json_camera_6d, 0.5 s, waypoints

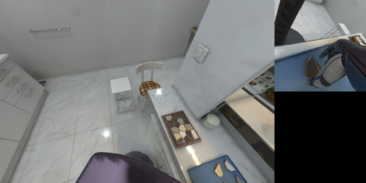R 435 683 388, -2 61 79, -72 -56 41, 35, tips 12 7 105, 12 72 105, 5 36 62, -8 34 56, -18 33 50. Base. Camera 767, 0 -62 -78
{"arm": {"position": [0.435, 0.683, 0.388], "rotation": [-0.697, 0.562, -0.445, -0.717, -0.561, 0.415], "gripper": 0.035, "thumb": [0.012, 0.007, 0.105], "index": [0.012, 0.072, 0.105], "middle": [0.005, 0.036, 0.062], "ring": [-0.008, 0.034, 0.056], "little": [-0.018, 0.033, 0.050]}, "base": [0.000, 0.000, 0.000]}

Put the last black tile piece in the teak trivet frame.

{"arm": {"position": [0.438, 0.691, 0.404], "rotation": [-0.697, 0.563, -0.444, -0.717, -0.561, 0.415], "gripper": 0.031, "thumb": [0.012, 0.011, 0.105], "index": [0.012, 0.067, 0.105], "middle": [0.005, 0.036, 0.062], "ring": [-0.008, 0.034, 0.055], "little": [-0.018, 0.033, 0.050]}, "base": [0.000, 0.000, 0.001]}
